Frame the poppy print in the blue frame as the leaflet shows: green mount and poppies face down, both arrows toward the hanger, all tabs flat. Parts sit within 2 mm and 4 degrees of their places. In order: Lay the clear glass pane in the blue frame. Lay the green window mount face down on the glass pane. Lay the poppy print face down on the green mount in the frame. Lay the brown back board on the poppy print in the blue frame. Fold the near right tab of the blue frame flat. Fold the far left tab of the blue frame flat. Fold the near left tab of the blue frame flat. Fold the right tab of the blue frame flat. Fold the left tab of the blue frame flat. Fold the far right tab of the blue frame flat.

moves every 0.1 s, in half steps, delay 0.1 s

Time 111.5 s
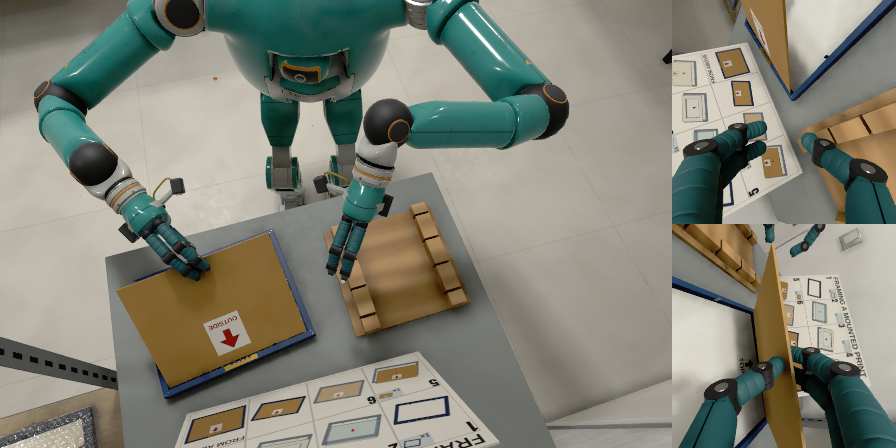C565 R448680309570531436504409459000t500493644i512508646m488507646e364690401 L508679312475574437528567568035t500527646i512474646m488474646e590657373

R500518510498498509500
R495524517500496510500
R490530522502494512500
R490534524503494514500
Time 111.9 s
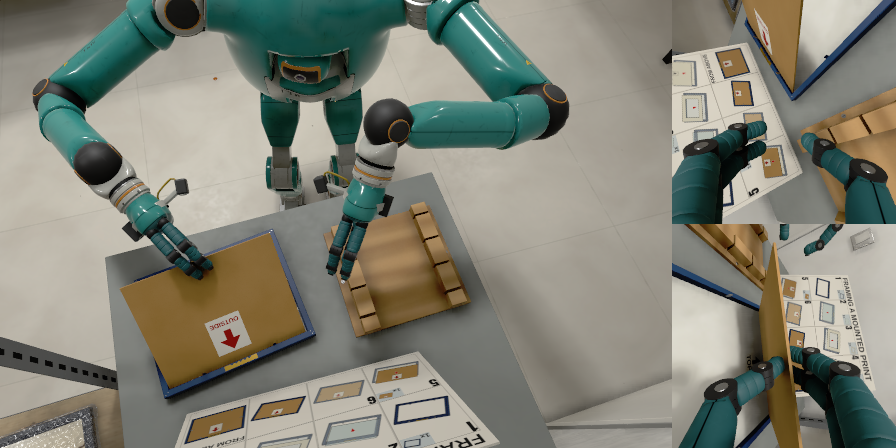C565 R448684311569535437510409460000t500493644i512508646m488506646e363690403 L508679312475574437528567568035t500527646i512474646m488474646e590657373

R490538524503494516500
R492540522503494516500
R492542520505496515500
R493542518505496517500
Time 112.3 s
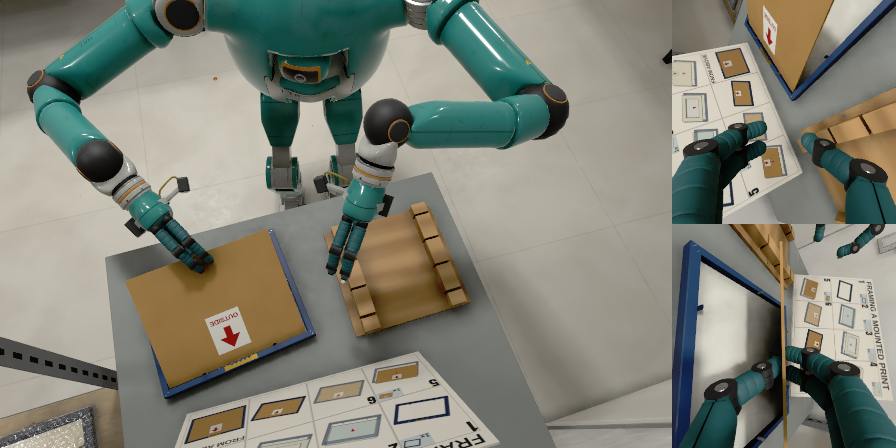C565 R446692317568544441521411459000t500492645i512507646m488506646e361688407 L508679312475574437528567568035t500527646i512474646m488474646e590657373

R495542515503496518500
R496540513503496514500
R496530509504498509500
R497518505503498507500
